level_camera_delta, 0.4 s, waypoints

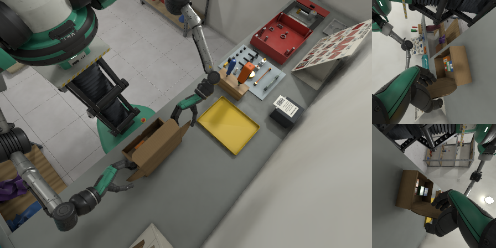R -169 682 63, 74 66 8, -10 -1 100, 47, tips 15 15 125, 21 78 125, 4 77 125, -12 78 122, -28 80 109. L 34 684 283, -1 67 -74, 100 1 0, 47, tips 15 -16 124, 21 -78 125, 4 -78 125, -12 -78 122, -28 -80 109. Base. Camera 1673, 5 92 38, 100 -6 0

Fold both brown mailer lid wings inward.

R501500498500500500486t500508500i500491500m500493500r500491500l500493500 L502500498500500500485t500491500i500508500m500509500r500509500l500511500 B500500500
